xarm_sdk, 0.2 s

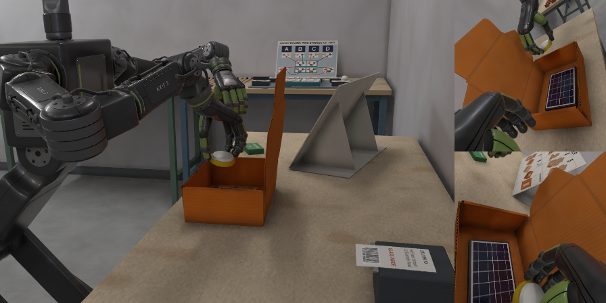R 430 -84 152, -1 0 -100, 65 76 -1, 46, tips 16 16 124, 21 74 125, 4 79 126, -13 72 122, -27 74 109. L 396 234 177, 9 -15 -99, -45 87 -17, 46, tips 15 -16 124, 21 -77 125, 4 -77 125, -13 -77 121, -28 -80 110. Base. Camera 629 -1134 434, -16 95 -25, 99 16 -2
right.set_servo_cartesian([430.3, -84.2, 152.0, -179.6, -0.1, 139.8])
right.set_gripper_position(404)
right.move_thumb(15.6, 15.8, 124.4)
right.move_index(21.3, 73.9, 125.1)
right.move_middle(3.8, 78.9, 125.7)
right.move_ring(-12.9, 72.0, 122.0)
right.move_little(-27.3, 73.9, 109.0)
left.set_servo_cartesian([396.2, 233.7, 176.7, -170.2, 0.5, -152.4])
left.set_gripper_position(407)
left.move_thumb(15.2, -16.4, 124.2)
left.move_index(21.3, -77.4, 125.3)
left.move_middle(4.0, -77.5, 125.2)
left.move_ring(-12.7, -77.3, 121.3)
left.move_little(-27.7, -79.9, 109.5)
base.move(0.0, 0.0, 0.0)

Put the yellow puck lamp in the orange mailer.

right.set_servo_cartesian([434.2, -33.4, 143.1, -179.8, 0.3, 142.8])
right.set_gripper_position(268)
right.move_thumb(13.7, 23.8, 123.4)
right.move_index(21.3, 72.0, 124.2)
right.move_middle(4.1, 72.8, 124.6)
right.move_ring(-12.8, 70.0, 121.4)
right.move_little(-27.3, 73.7, 109.0)
left.set_servo_cartesian([396.0, 233.5, 176.6, -170.2, 0.5, -152.4])
left.set_gripper_position(403)
left.move_thumb(15.2, -15.9, 124.0)
left.move_index(21.5, -77.9, 125.2)
left.move_middle(4.1, -76.8, 125.1)
left.move_ring(-12.7, -77.2, 121.2)
left.move_little(-27.3, -80.5, 108.8)
base.move(0.0, 0.2, 0.0)
